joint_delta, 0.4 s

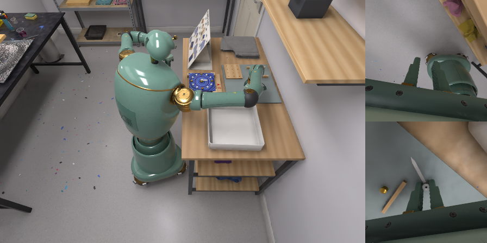R joints 119 55 -112 83 -110 94 84, 589 -385 822, 0 0 -100, -100 -7 0, 14. L joints 97 61 -85 126 120 -110 -92, 444 251 812, -1 0 -100, -21 -98 0, 25. Torso joints 176. Base. Camera -363 -697 1797, 41 41 -82, 69 -72 -2

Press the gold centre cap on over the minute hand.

R532505503536493531506486
